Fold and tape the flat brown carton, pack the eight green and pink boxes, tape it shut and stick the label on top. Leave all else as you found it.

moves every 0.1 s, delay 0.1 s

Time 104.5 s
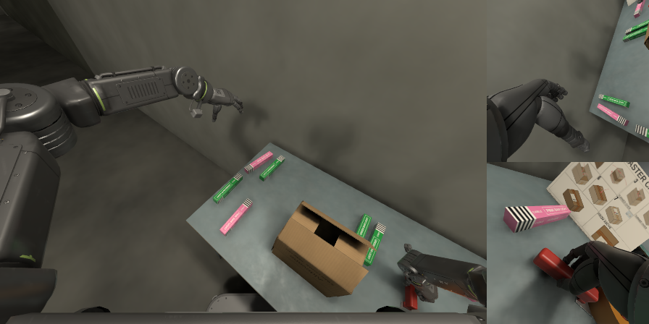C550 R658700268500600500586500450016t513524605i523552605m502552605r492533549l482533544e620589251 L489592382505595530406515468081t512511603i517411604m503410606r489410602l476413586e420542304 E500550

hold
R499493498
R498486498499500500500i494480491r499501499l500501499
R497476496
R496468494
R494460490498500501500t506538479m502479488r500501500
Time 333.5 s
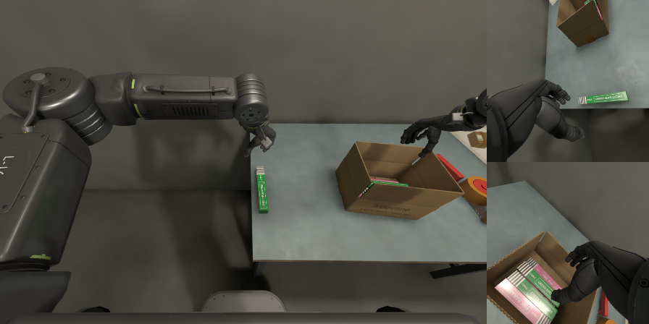C550 R629593343498598481501519598056t513505604i518573605m503573605r489574602l477574592e631549254 L513593339468595501423475441056t512495605i517427606m504426605r489426602l477425591e436539309 E500550

hold
hold
hold
R488501499501496500500 L487499498e492493497
R478505499501491501500 L477499499e483489494
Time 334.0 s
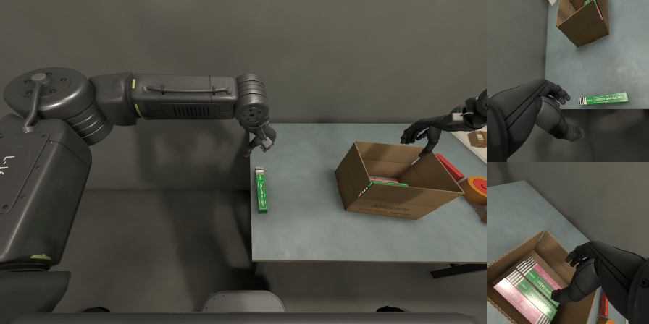C550 R628593343497598481501519598056t513505604i518573605m503573605r489574602l477574592e630549254 L512593339468595501423475441056t512495605i517427606m504426605r489426602l477425591e435539309 E500550

R463510499501485501500 L463499499e469490490
R450512499502480502500 L454499499e461496487
R441514500503477502500 L455499499e464499487
R437516500503475502500 L463500499
R436517499502474503500 L478500499
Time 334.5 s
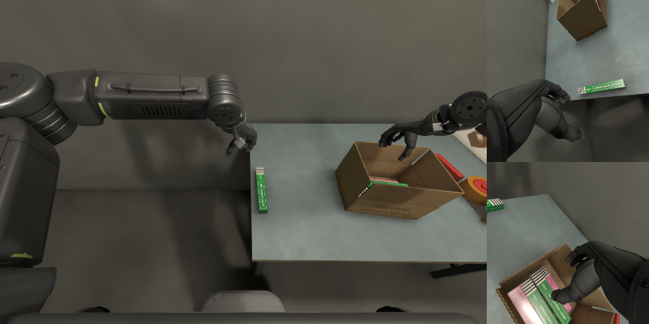C550 R612598344500599483478517596056t513505604i518573605m503573605r489574602l477574592e629550255 L498593339468595501423475441056t512495605i517427606m504426605r489426602l477425591e422536304 E500550

R437517499502474503500
R437517499503474503500
R436517500503474503500
R435516500503474503500
R435516499503475503500e485508531
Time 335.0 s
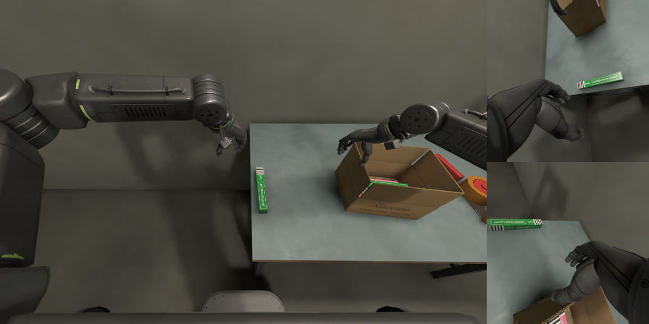C550 R585606344503599487442512581056t513505604i518573605m503573605r489574602l477574592e627553263 L493594339468595501423475441056t512495605i517427606m504426605r489426602l477425591e417536302 E500550

R436516499503475502500e483507532
R437517499503474502500e479509535
R437517499503474502500e475512537
R436517500503474503500e471514538
R436516499503475503500e468516537
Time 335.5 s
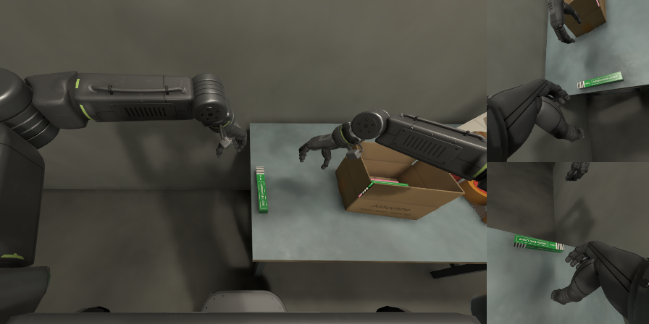C550 R560612344504600492417508556056t513505604i518573605m503573605r489574602l477574592e619557277 L493593339468595501423475441056t512495605i517427606m504426605r489426602l477425591e418536302 E500550

R437517499503474503500e465516536
R439520499503473503500
R443526499503472503500
R453535499503475502500
R465542499503478502500
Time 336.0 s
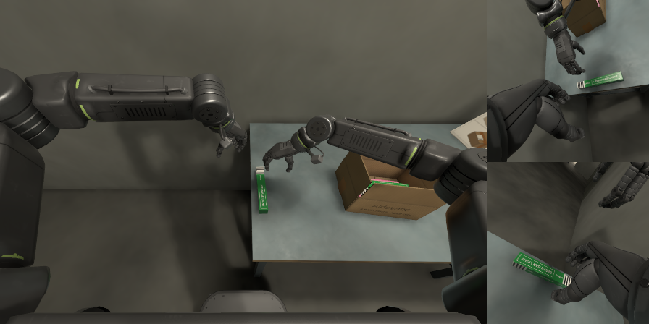C550 R530622345502600497401502514056t513505604i518573605m503573605r489574602l477574592e604564293 L493593339468595501423475441056t512495605i517427606m504426605r489426602l477425591e418536302 E500550

R480540499502484502500
R491532498501489501500 L500499498
R497519499
R500508499501498500500
R500502499
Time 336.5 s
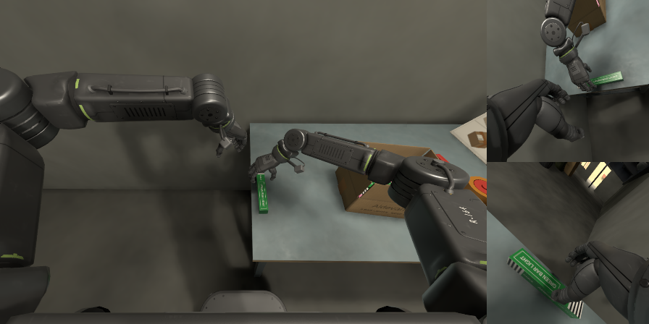C550 R521638345500600499400500490056t513505604i518573605m503573605r489574602l477574592e592575297 L493593339468595501423475441056t512495605i517427606m504426605r489426602l477425591e418536302 E500550

hold
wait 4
R501499499 L501500499
hold
hold
R500499499
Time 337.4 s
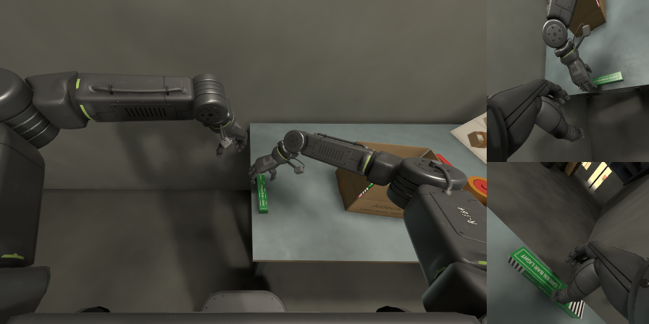C550 R521638345500600500400500490056t513505604i518573605m503573605r489574602l477574592e592575297 L493593339468595501423475441056t512495605i517427606m504426605r489426602l477425591e418536302 E500550

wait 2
R499508499e495502502
R498517500e492506502
R498525500
R499528499
R500526499
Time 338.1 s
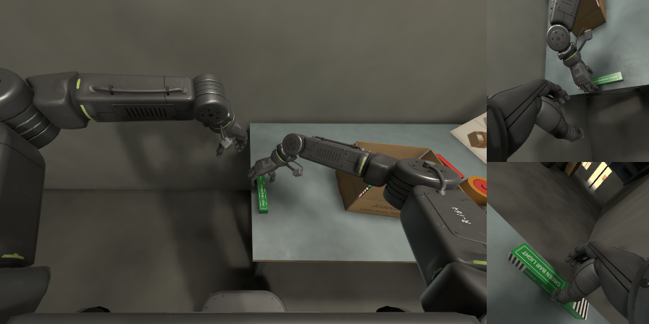C550 R521643345500600500401500490056t513505604i518573605m503573605r489574602l477574592e591577298 L493593339468595501423475441056t512495605i517427606m504426605r489426602l477425591e418536302 E500550

R500522498
R500514499
hold
R500501499
Rt500503500i500496500m500497500r501497500l499499500
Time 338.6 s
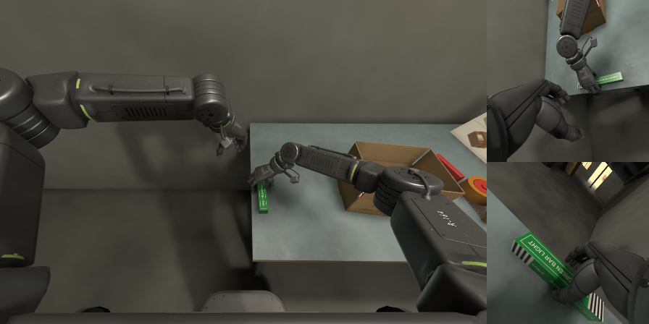C550 R521652345500600500401500490056t513505604i518573605m503573605r489574602l477574592e588581297 L493593339468595501423475441056t512495605i517427606m504426605r489426602l477425591e418536302 E500550

Rt500506500i500494500m500495500r501495500l499497500
Ri500494500m500495500r500495500l500497500
Rt500505500i500495500m500495500r500495500l500500499
Rt500505500i500495500m500495500r500495500l499502498
Ri500495500m500495500r500495500l499503498
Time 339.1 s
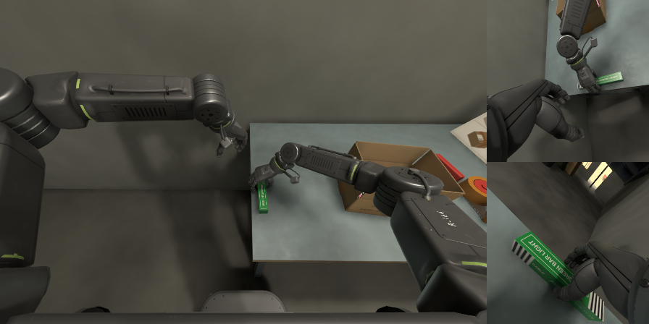C550 R521652345500600500401500490044t513511604i518567605m503568606r490568602l478568593e588581297 L493593339468595501423475441056t512495605i517427606m504426605r489426602l477425591e418536302 E500550

Rt500504500i500496500m500494500r500495500l499506498
Rt500504500i500496500m500495500r500495500l500506499
Rt500504500i500496500m500494500r500495500
Rt500504500i500496500m500494500r500495500
Rt500499500i500501500m500494500r500495500
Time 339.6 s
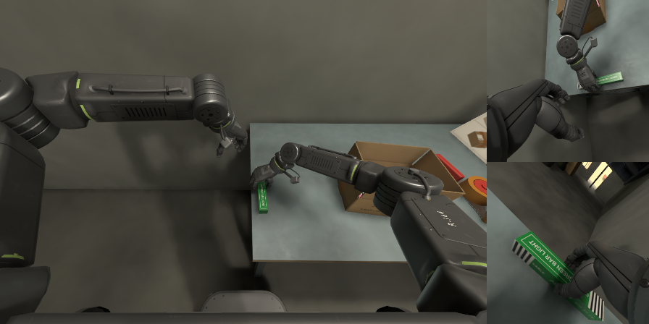C550 R521652345500600500400500490031t513516604i518560605m503559606r490560602l477575591e588581297 L493593339468595501423475441056t512495605i517427606m504426605r489426602l477425591e418536302 E500550

Rt500505499i500499500m500499499r500495500l500498500
Rt501511498i500496499m500499498
Rt501516497i499493499r500498499
Rm500497499r500497499l500498501
Rm500496499
